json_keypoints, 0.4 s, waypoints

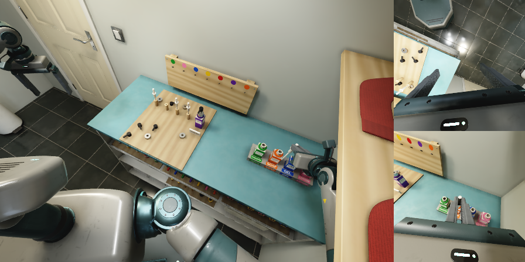R 274 -745 278, 73 -22 -64, -30 -95 -1, 10. L 640 289 307, 0 0 -100, 0 100 0, 128. Base. Camera -26 -279 894, 56 -9 -82, -11 -99 4
{"right": {"points": [186.1, -718.3, 355.0, 278.3, -730.9, 277.8, 269.4, -759.4, 277.6]}, "left": {"points": [640.1, 288.6, 427.3, 639.8, 362.6, 307.3, 640.0, 214.6, 307.3]}, "base": [0.0, 0.0, 0.000]}

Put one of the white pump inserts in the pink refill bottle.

{"right": {"points": [158.3, -855.1, 349.2, 243.0, -893.5, 272.2, 228.1, -916.5, 272.2]}, "left": {"points": [640.2, 288.2, 427.0, 640.0, 362.1, 307.0, 640.1, 214.1, 307.1]}, "base": [0.0, -0.1, 0.000]}
